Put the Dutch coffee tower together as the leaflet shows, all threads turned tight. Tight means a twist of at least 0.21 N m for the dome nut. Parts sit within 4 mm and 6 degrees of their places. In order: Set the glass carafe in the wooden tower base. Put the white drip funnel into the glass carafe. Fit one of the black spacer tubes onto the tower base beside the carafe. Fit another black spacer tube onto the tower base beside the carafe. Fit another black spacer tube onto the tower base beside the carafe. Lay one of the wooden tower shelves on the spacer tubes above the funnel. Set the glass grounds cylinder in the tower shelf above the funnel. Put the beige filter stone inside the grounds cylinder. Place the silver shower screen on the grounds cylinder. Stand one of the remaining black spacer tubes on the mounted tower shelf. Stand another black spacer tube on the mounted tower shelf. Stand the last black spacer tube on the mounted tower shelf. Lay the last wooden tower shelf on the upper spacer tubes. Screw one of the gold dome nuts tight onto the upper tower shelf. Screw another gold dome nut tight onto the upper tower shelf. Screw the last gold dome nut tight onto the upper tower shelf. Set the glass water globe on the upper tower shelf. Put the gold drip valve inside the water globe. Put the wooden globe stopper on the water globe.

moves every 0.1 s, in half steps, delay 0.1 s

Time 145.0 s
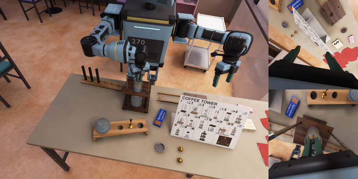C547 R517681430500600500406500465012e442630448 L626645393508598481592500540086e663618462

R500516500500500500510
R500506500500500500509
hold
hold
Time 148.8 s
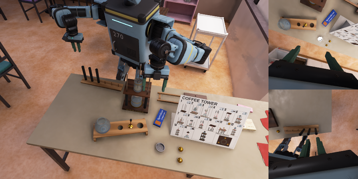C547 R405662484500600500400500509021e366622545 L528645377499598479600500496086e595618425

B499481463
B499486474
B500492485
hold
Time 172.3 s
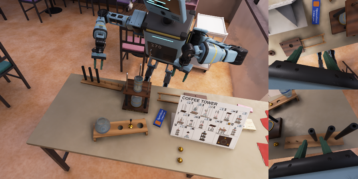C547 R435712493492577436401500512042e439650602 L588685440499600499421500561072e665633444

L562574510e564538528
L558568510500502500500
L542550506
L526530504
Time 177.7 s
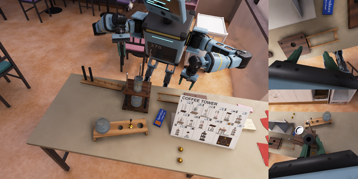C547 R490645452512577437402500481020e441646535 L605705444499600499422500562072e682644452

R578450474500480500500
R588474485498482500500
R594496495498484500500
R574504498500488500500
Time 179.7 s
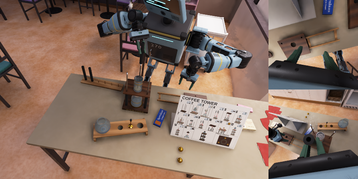C547 R520637446524577440407500463020e454638516 L605705444499600499422499562072e682644452

R500510500
R500508500
R500506500
R500506500
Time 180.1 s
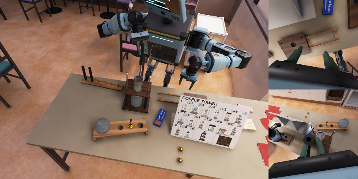C547 R520639446524577440407500463020e454639516 L605705444499600499422499562072e682644452

hold
hold
hold
R500514500500500500506
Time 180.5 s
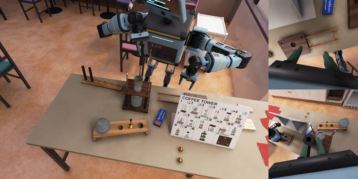C547 R520640446524577440407500463020e453640516 L605705444499600499422499562072e682644452

R500532500
R500556500
R500576502
R500590500
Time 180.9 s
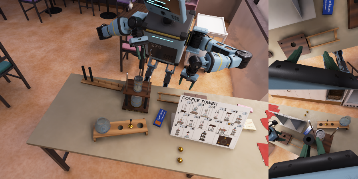C547 R520649446523577440407500463020e452644517 L605705444499600499422499562072e682644452

R500594500
R500592502
R500588502
R500576502
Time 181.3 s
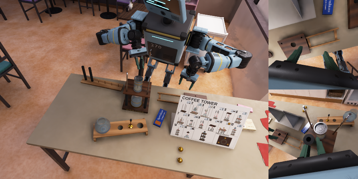C547 R520670446523577440407500463020e449656521 L605705444499600499422499562072e682644452

R502558500
R500534500
R500518502500500500518
hold
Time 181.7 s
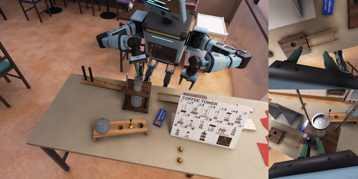C547 R520681446523577440407500463021e448664523 L605705444499600499422499562072e682644452

R500502500
hold
hold
hold
R496492506
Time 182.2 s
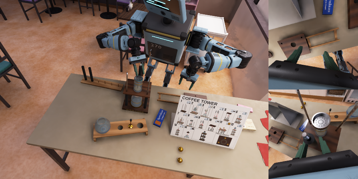C547 R520682447523577440407500463038e448664523 L605705444499600499422499562072e682644452

R494480516
R488466530
R484456540
R480450544500502500500
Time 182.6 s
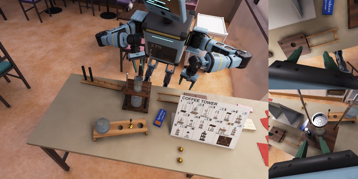C547 R518676451523577440407500463038e446662525 L605705444499600499422499562072e682644452

R476456544502504500500
R462476540502512502500
R448500532500522500500
R438520526500530500500e474498556
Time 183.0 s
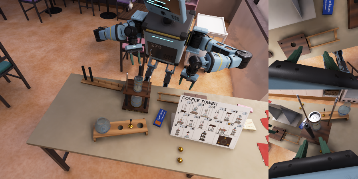C547 R511669460519577439405499470038e442657532 L605705444499600499422499562072e682644452

R432534524500534500504e478504556
R428538524500536500500
R426538524502536500500
R428536524500536502500
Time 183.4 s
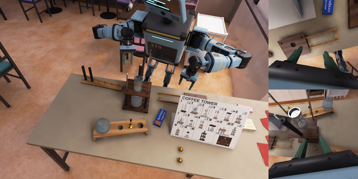C547 R496676466503577436400500496042e437658545 L605705444499600499422499562072e682644452

R428538524500536502500
R428538524500536500500
R428536524500536500500
R428536526500536500500
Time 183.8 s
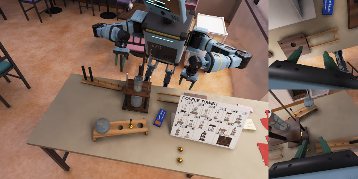C547 R479684471485577437403500523042e434661557 L605705444499600499422499562072e682644452

R428538526500536500500
R428538526500538500500
R428538526500538500500
R430536526502536502500
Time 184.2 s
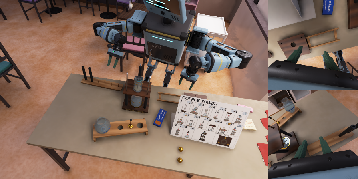C547 R463693477468577444413500550042e433663567 L605705444499600499422499562072e682644452

R430536526502536502500
R430538528500536500500
R430538528500536500500
R430536528500536500500
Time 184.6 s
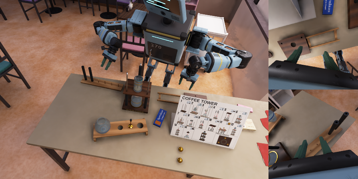C547 R447701483454577455430500572042e433664573 L605705444499600499422499562072e682644452

R430536528500536500500e502496514
R432536528500536502500
R438534526500532502500
R456526520500524500500
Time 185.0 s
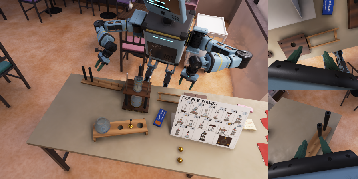C547 R432709489443576470452499588042e434664577 L605705444499600499422499562072e682644452

R472514512500516500500
R486506506
hold
R500500500500500500500
